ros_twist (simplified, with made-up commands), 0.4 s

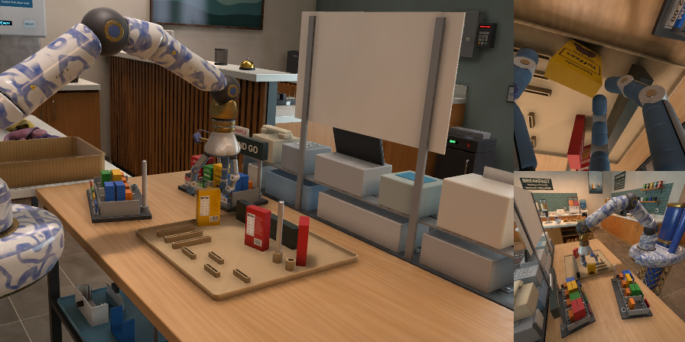R 632 47 100, -1 0 -100, 96 -26 -1, 56, tips 0 -78 146, 13 8 147, -13 8 146. Base. Camera -60 -1055 491, 57 78 -25, 81 -58 5

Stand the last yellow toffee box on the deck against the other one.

twist: {linear: {x: -0.001, y: -0.001, z: -0.002}, angular: {x: 0.00, y: 0.00, z: 0.00}}
gripper: {position: 0.046}
thumb: {thumb_x: 0.000, thumb_y: 0.033, thumb_z: 0.003}
index: {index_x: -0.016, index_y: -0.011, index_z: 0.000}
middle: {middle_x: 0.017, middle_y: -0.011, middle_z: -0.002}
cmd_vel: {linear: {x: 0.000, y: 0.000}, angular: {z: 0.000}}
